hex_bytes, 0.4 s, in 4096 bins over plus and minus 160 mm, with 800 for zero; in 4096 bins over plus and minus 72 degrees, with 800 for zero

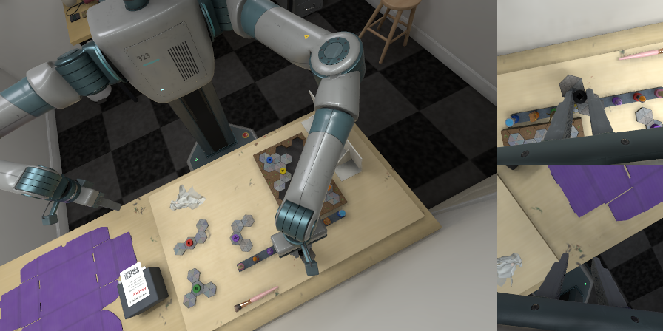R -596 723 179, 0 100 0, -97 0 25, 42. L 53 730 24, 9 98 -20, -92 0 -39, 23. Base. Camera 1700, -13 91 38, 99 14 0

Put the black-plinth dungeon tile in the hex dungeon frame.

7FB7FF7FD800800800AC148A6D74327DA7F58DAE45800800800
